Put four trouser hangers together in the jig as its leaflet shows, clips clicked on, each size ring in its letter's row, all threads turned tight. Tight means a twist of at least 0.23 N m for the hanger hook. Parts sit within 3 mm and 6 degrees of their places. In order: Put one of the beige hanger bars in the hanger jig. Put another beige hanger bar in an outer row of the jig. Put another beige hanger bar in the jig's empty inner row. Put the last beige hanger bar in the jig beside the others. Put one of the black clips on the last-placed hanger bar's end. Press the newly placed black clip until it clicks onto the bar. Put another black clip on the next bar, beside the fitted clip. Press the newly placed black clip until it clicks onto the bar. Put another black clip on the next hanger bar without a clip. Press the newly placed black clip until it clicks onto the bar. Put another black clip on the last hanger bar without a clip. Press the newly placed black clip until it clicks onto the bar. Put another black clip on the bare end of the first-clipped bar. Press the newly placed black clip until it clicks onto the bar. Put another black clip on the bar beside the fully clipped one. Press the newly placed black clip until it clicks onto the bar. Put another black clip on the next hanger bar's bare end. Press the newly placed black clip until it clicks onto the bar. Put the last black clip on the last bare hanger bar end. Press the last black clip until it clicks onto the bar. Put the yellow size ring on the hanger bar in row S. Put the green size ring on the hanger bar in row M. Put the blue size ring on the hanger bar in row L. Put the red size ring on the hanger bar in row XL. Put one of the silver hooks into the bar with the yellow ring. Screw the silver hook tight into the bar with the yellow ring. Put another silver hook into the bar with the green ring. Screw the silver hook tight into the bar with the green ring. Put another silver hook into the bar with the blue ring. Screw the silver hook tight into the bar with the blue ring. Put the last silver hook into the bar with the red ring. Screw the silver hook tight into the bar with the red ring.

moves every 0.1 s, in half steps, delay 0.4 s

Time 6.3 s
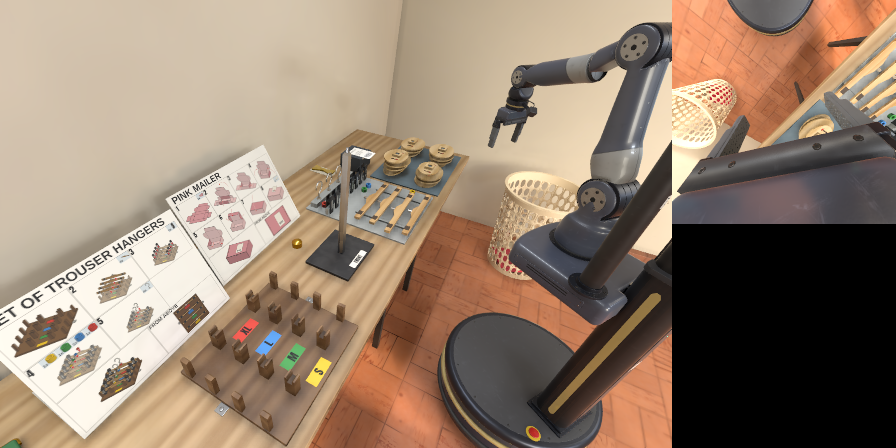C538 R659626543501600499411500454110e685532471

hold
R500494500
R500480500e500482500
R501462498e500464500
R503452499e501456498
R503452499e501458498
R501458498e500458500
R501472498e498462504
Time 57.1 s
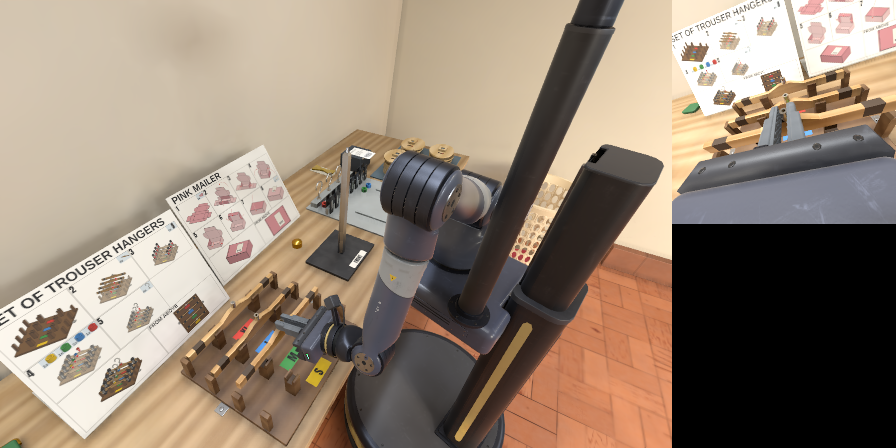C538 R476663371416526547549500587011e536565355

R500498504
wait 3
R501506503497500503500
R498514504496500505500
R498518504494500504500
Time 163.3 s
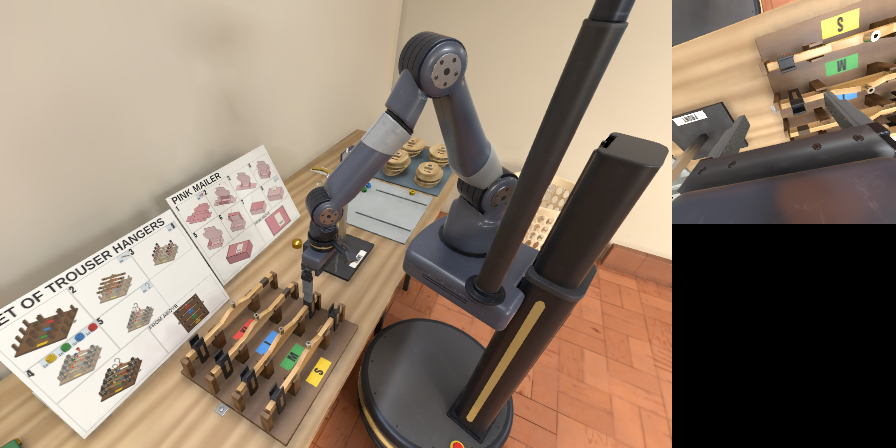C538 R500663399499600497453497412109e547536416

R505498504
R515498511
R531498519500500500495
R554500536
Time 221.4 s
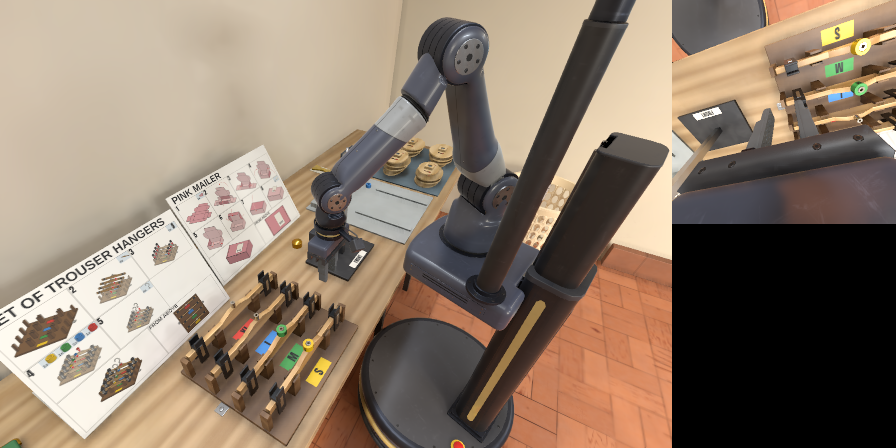C538 R508651403500600500452500412032e559527420

R564488616
R563492619
R559494622
R552498624
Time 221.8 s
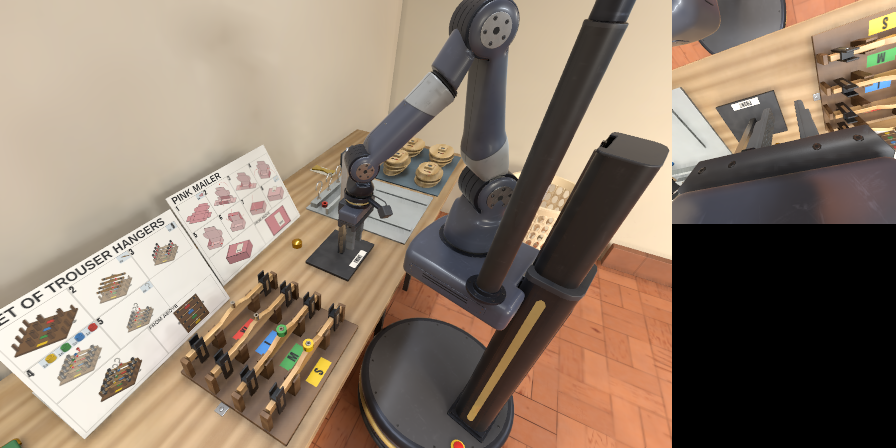C538 R523646427500600500452500412032e574520432

R548504629
R545508630
R540512632504500500500
R536516632
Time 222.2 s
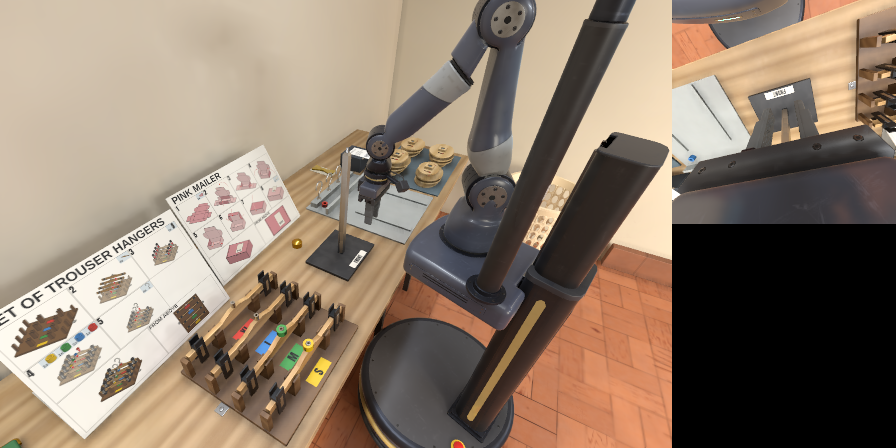C538 R536645452500600499452499412032e583518440

R531520634
R526524635
R520526634
R517530635503500499503
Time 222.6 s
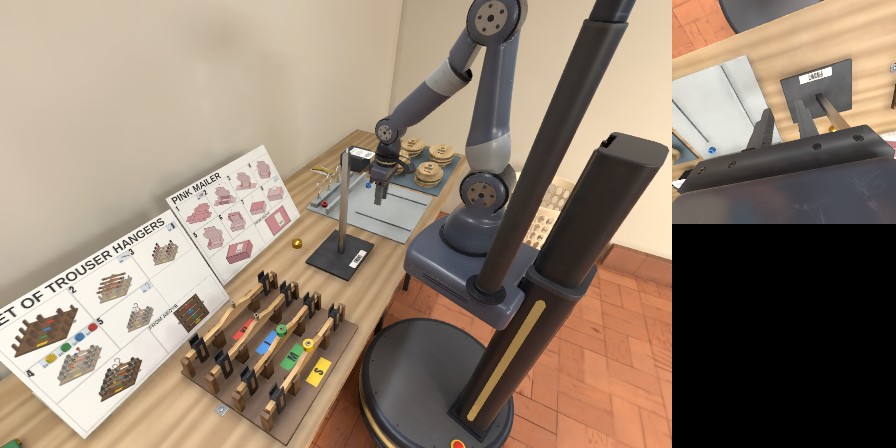C538 R544648479500600500452499412032e581519450

R512534631
R508538631
R503542633
R500542630
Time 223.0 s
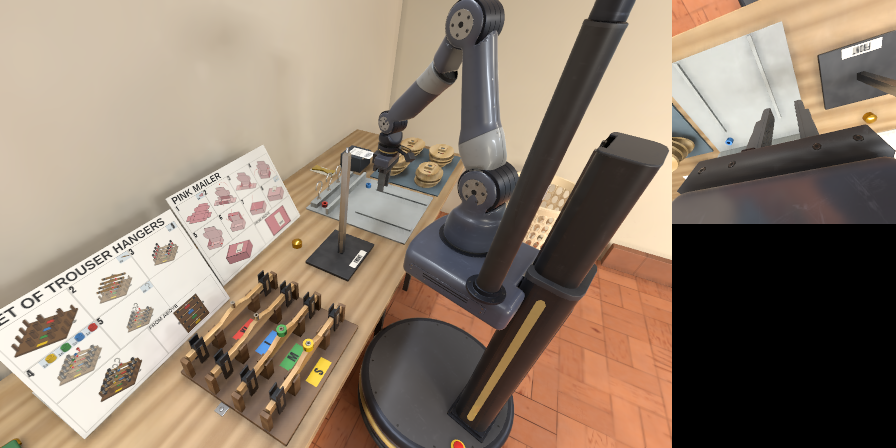C538 R548652504499600500452499412032e578524463

R495546630
R493548625
R489552625
R487552620
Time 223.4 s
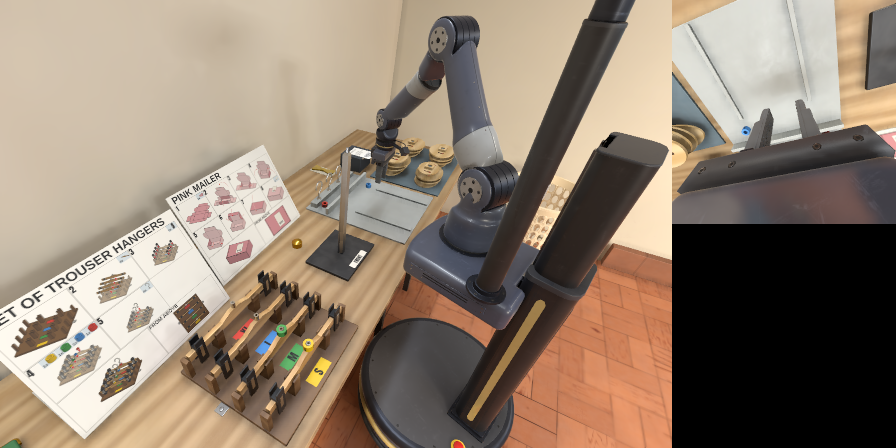C538 R549662535500600500452500412035e574538487

R486554605
R488554586
R491546553
R495536526
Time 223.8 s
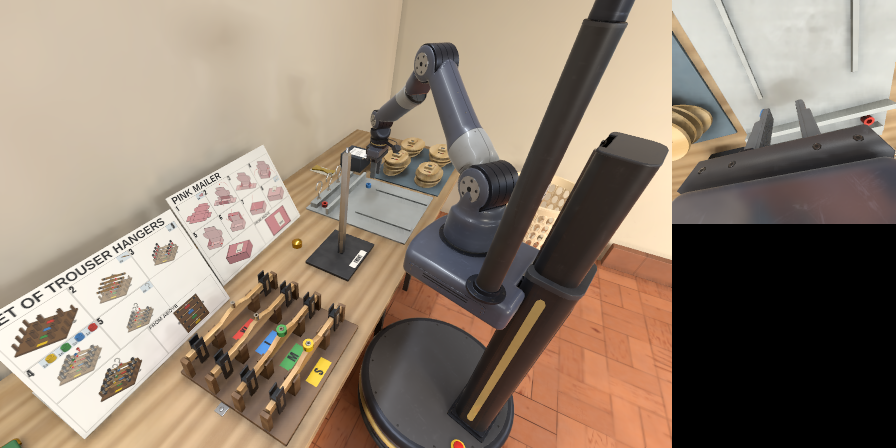C538 R547672561500600500452500412035e571556504

R498518510
R499506502
hold
hold
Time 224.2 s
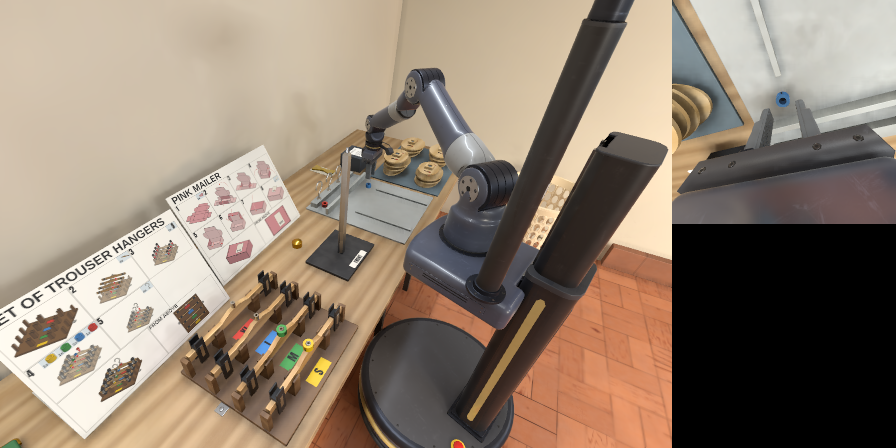C538 R545681573500600500452500412035e570569511

hold
hold
R499498497
hold
hold
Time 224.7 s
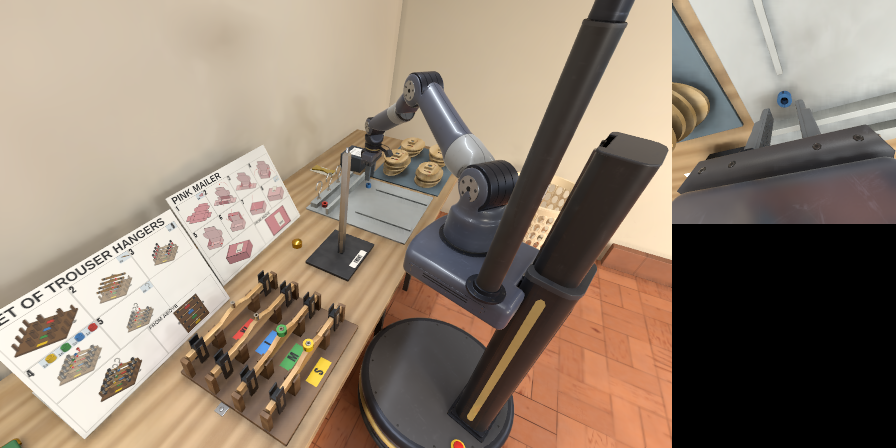C538 R544683574500600500452500412035e569572512

hold
R502508496
R503522497498500499500
R503534497
R503538497
R501534498
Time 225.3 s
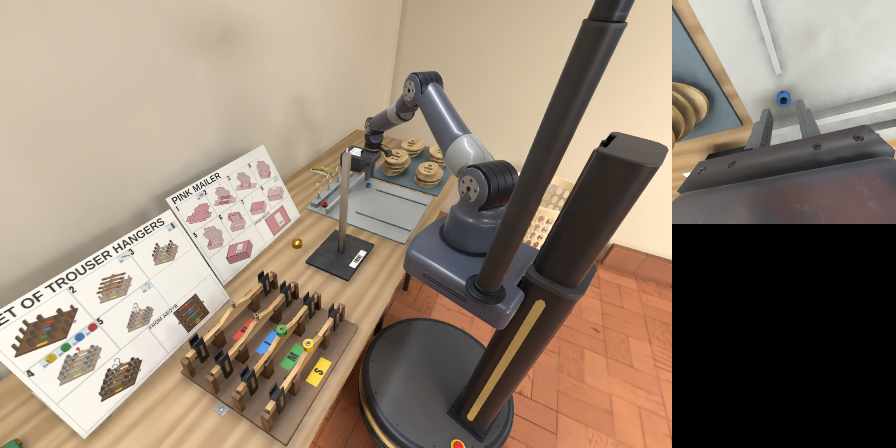C538 R544683574500600501452500412035e569572512

R501528498
R501514498
hold
hold
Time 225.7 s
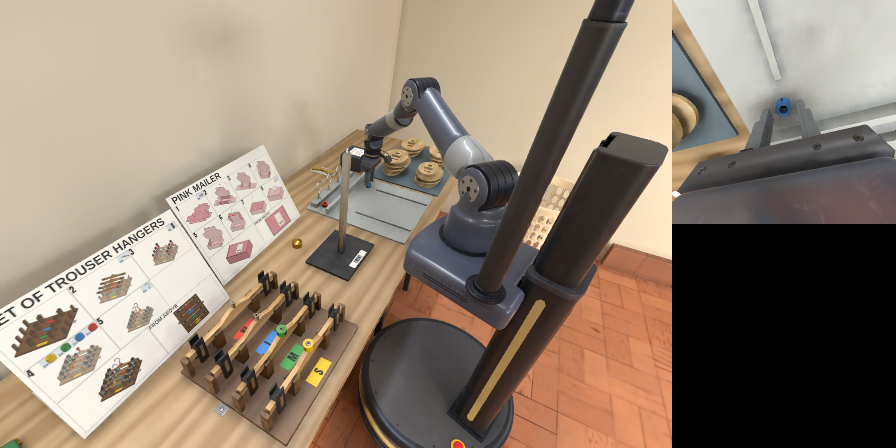C538 R545692574500600499452500412035e568578514

R501498498500500500465
hold
hold
hold
hold
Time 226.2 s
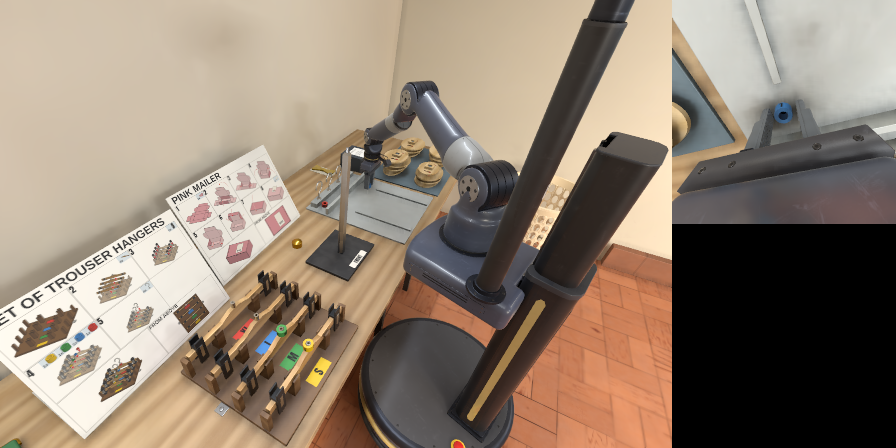C538 R545694574500600500452500412035e568579515

hold
R500482500
R498464499
R490438492
R476420479
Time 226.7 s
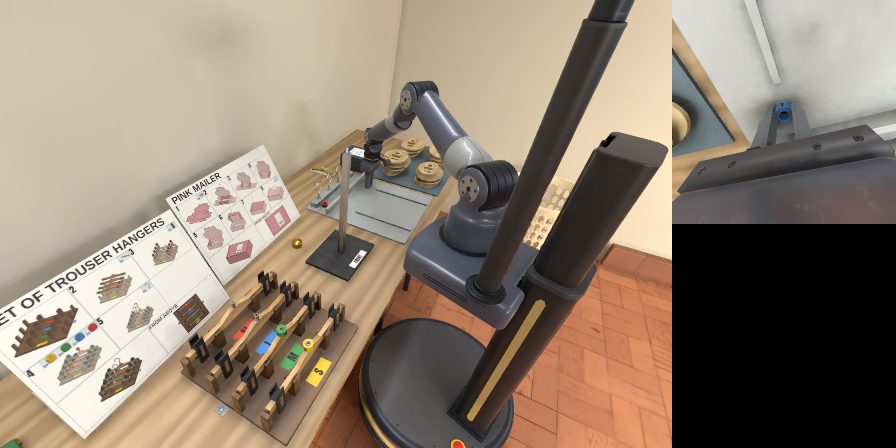C538 R545694574500600499452500412023e568579515

R447422456
R421434434
R411442424
R410444419
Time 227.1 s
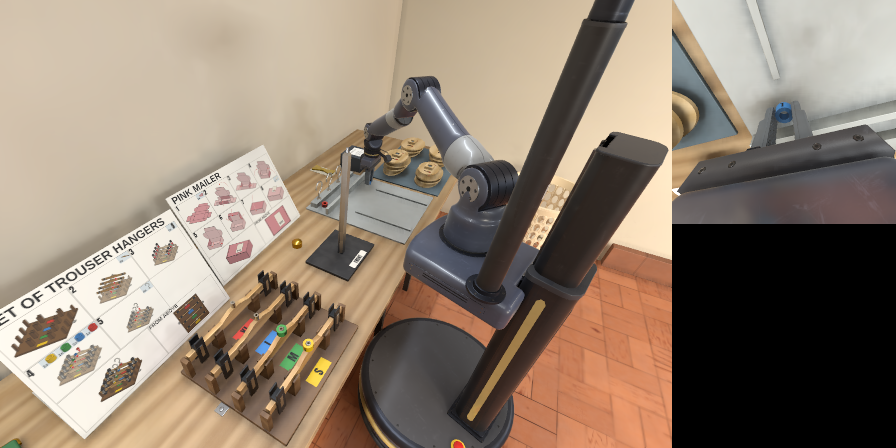C538 R543684573500600500452500412023e568570511

R412446415
R415450412
R415452408
R416454406
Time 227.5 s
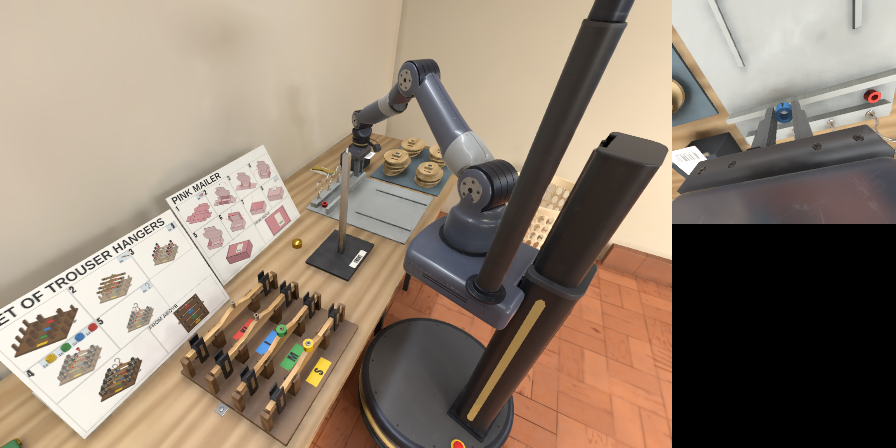C538 R529671561501600500452500412023e561561503

R417456402
R424460401
R425462395
R428466392
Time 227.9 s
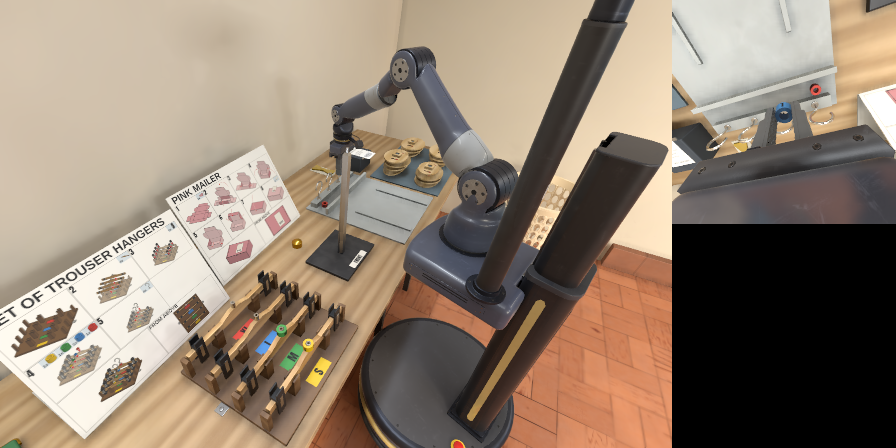C538 R507660539501600500452500412023e552550486

R434470392
R436472389
R439476381
R444480379
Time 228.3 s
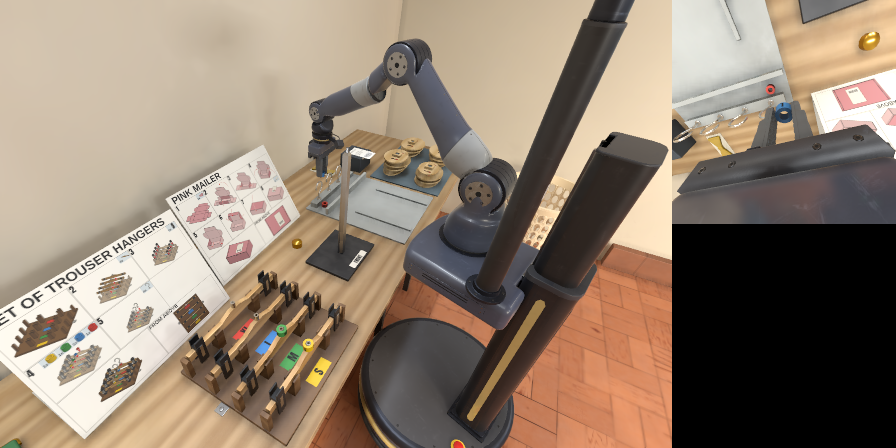C538 R490651517501600500452501412023e546545473

R451484380
R453488379
R458494376
R465498372497498501500
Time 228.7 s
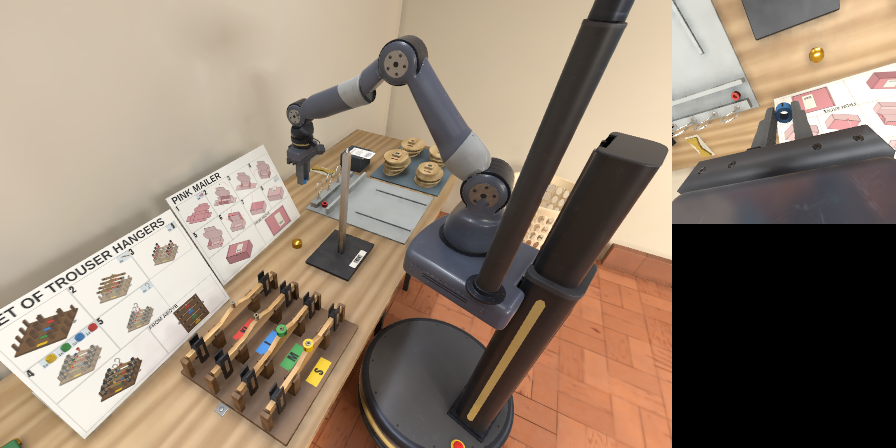C538 R477646492501600501452501412023e541543460

R469502372
R473506374
R478510372
R483514369
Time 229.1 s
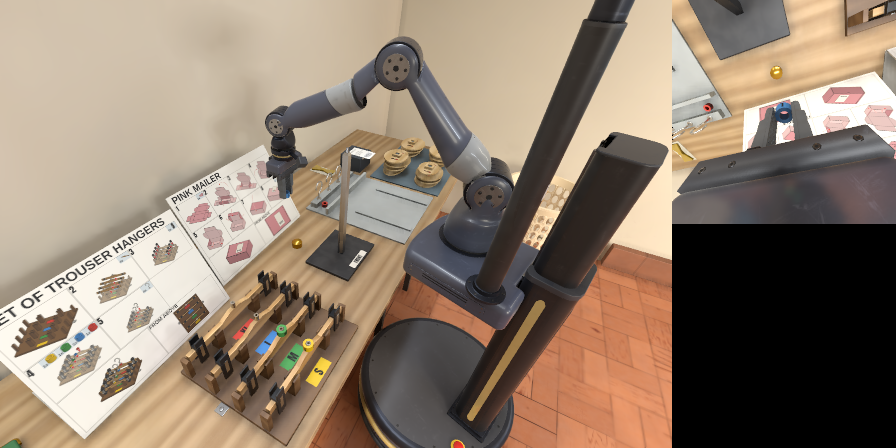C538 R467644465501600501452501412023e537543447

R486518368
R491520372
R495524372
R498526369
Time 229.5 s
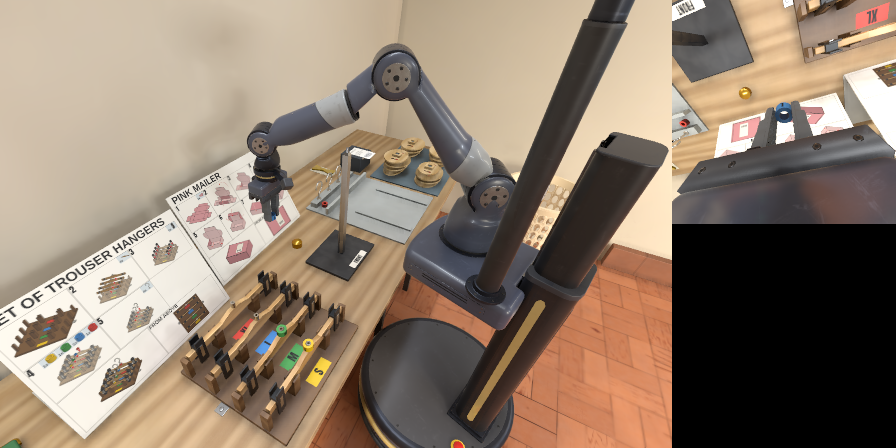C538 R461646437501600500452501412023e533546434

R503530369
R506534377
R508540393
R509544417
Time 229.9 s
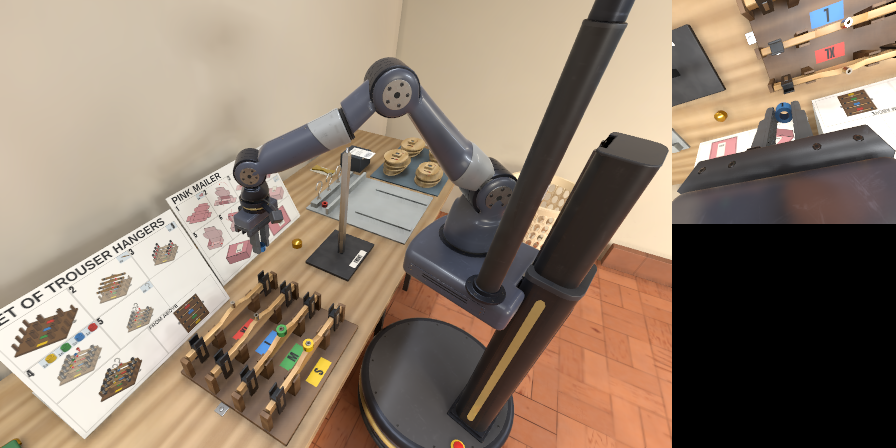C538 R459651409501600501452501412023e530551420

R506542450
R503534477
R502518494
R502504501
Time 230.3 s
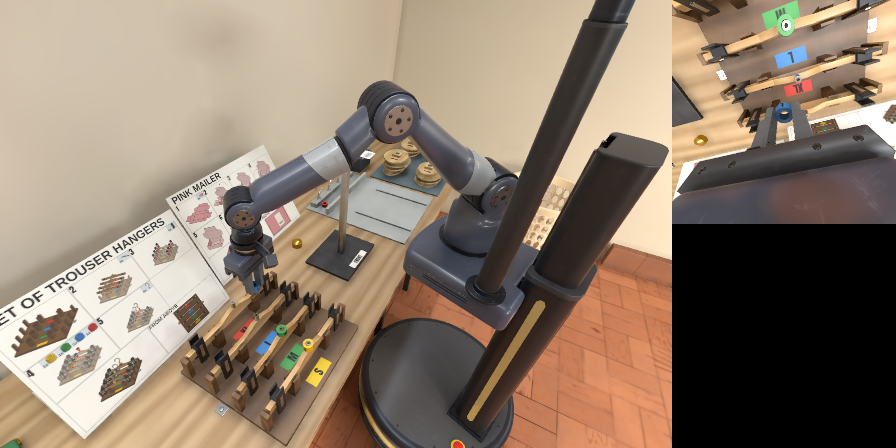C538 R460660384501600501453501412023e528559407

hold
hold
R502498501
hold
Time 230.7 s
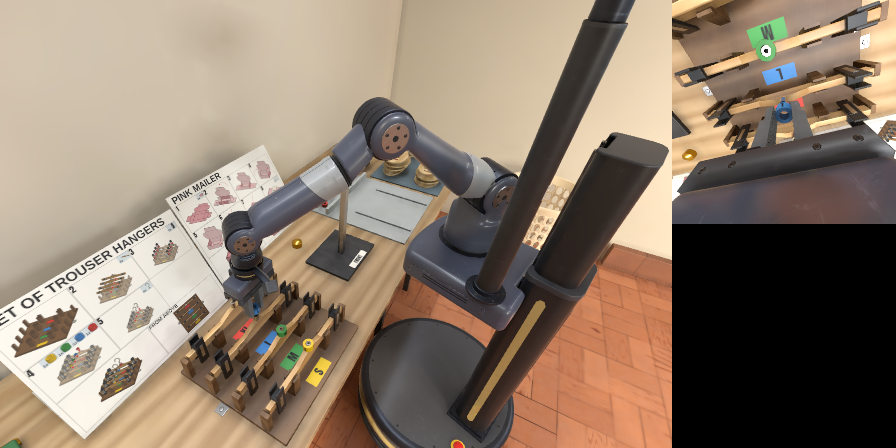C538 R461666379500600500452500412023e527562405

R504498502
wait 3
R502500501
R502506501
R504510502498502499500
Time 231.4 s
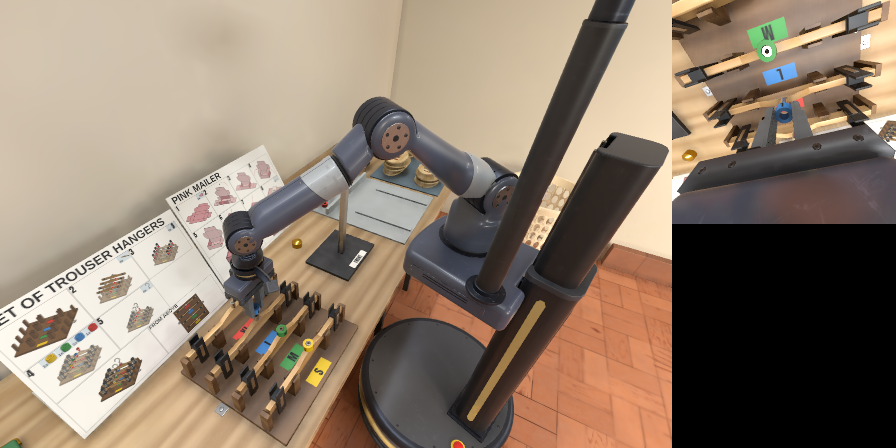C538 R461666380500600500453500412023e527562405

R504510502
R502508501
R502508501
R502508501
R502506501
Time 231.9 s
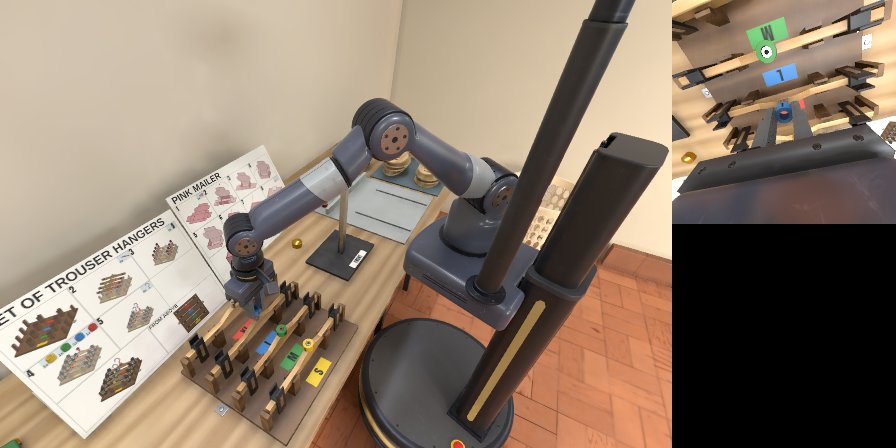C538 R461668380501600499452500412023e527562405

R502506501
R502506501
R502508501
R502510501
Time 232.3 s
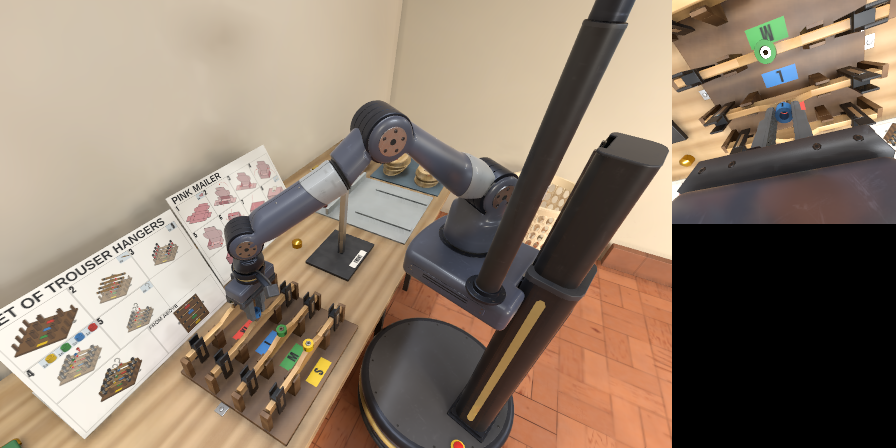C538 R461670380501600499452500412023e526564405

R502510501
R502510501
R502506501
hold
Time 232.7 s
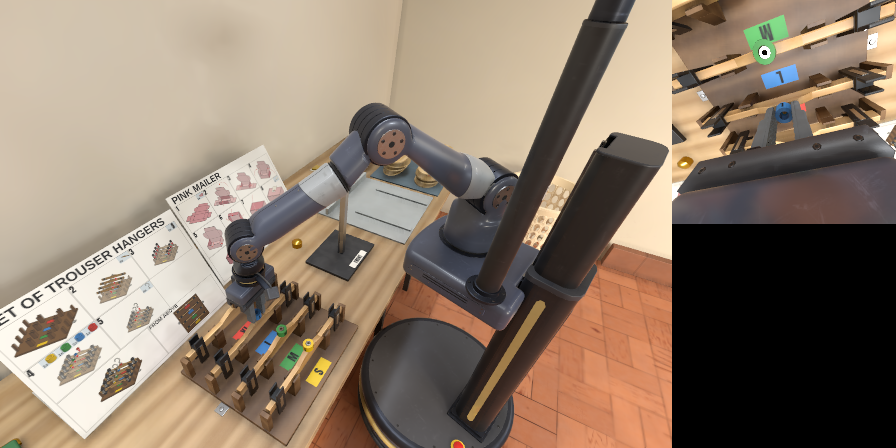C538 R461672380501600499452500412023e526565405

hold
R502498501500500500510
R502498501500500500509
hold
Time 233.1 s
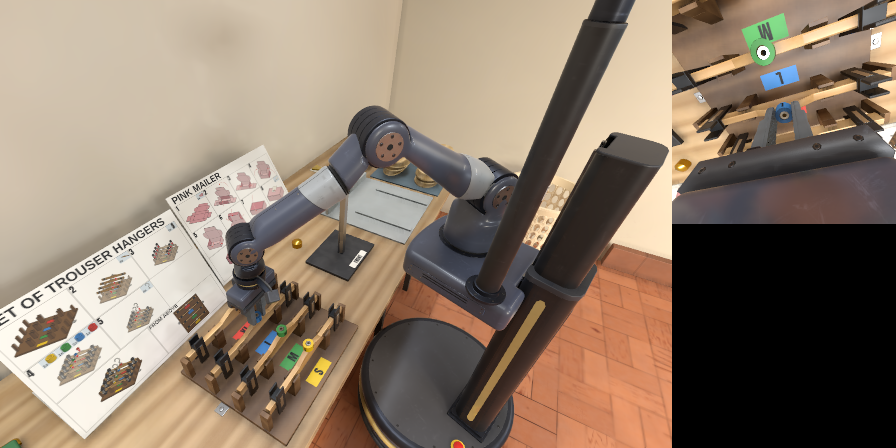C538 R461673380501600499452500412023e525566405

hold
hold
hold
R502484501
R502468505
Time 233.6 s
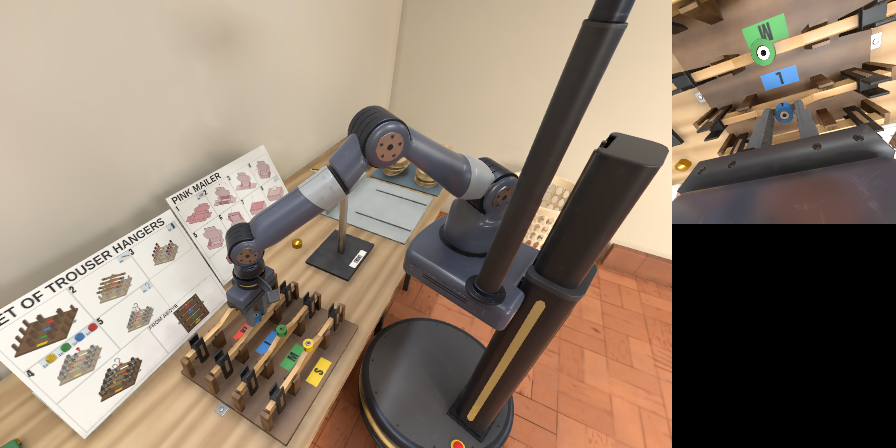C538 R461673380501600500452500412032e525566405

R505450524
R509442551
R514450586
R518466614
R518470627
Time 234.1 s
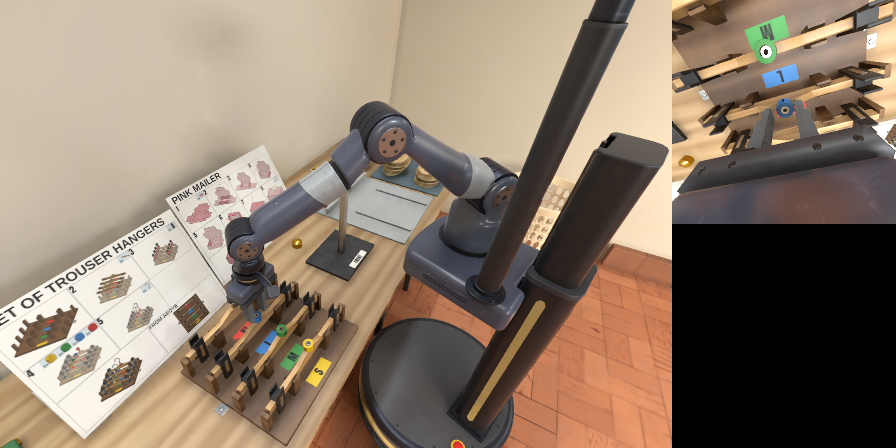C538 R461667381501600500452500412032e527561406

R516468628
R516466628
R515464625
R516464628
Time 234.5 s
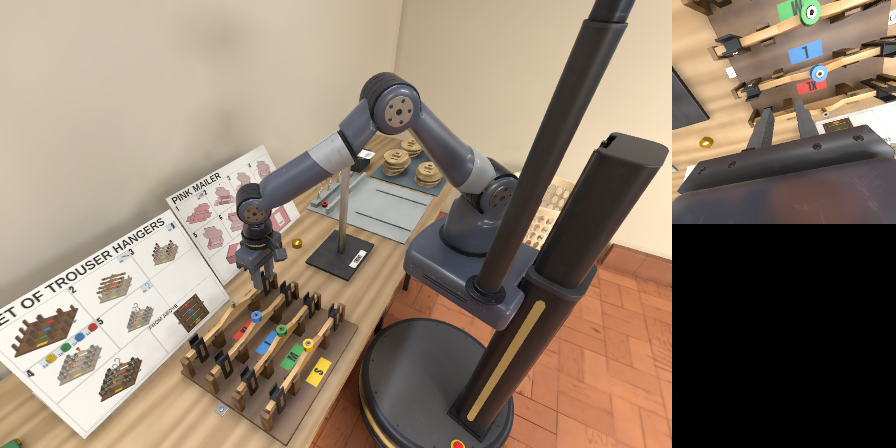C538 R464659404501600499452499412032e531550419

R515466625503500499500
R516468628504500502500
R518472627504500506500
R520478628506500507500
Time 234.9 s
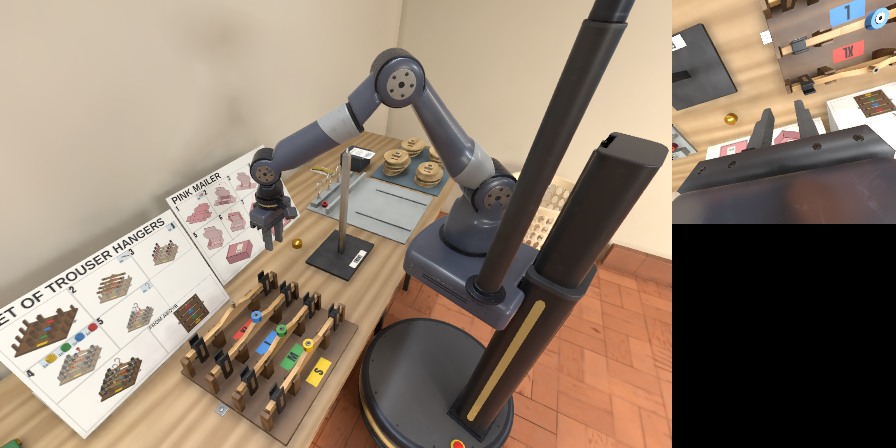C538 R467651431501600499452499412032e535543433

R521482630506500507503
R526492630507500509500
R530502630507500509500
R534514627507500509500
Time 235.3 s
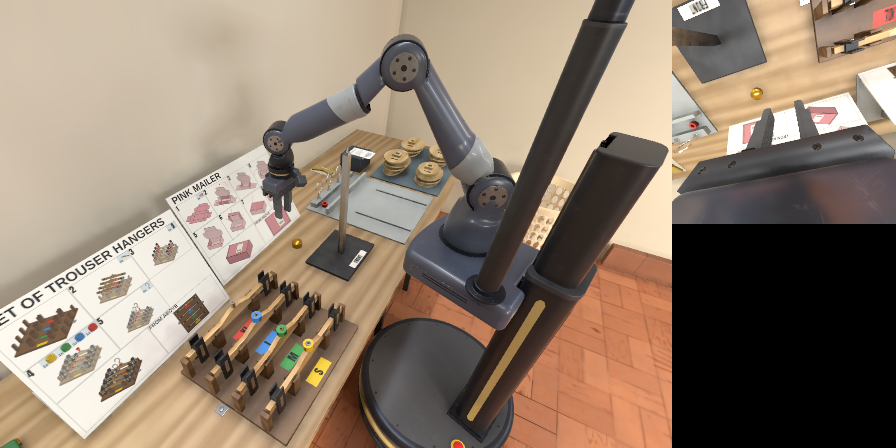C538 R470646459498600501452500412032e540540445

R536524626508500512500
R541536619508500512500
R545546614508500512500
R547558606508500512500
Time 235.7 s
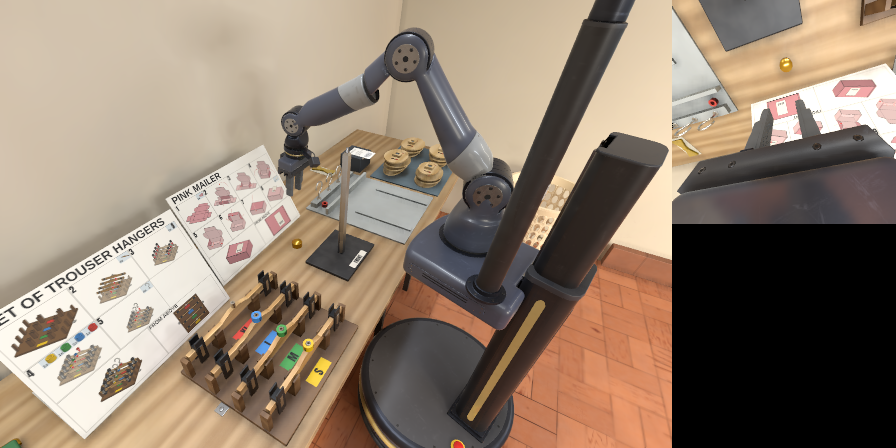C538 R476646487491599505452500412035e545539457

R548566598508500512500
R550576593508502512500
R548578581507502509500
R546578567506500507500
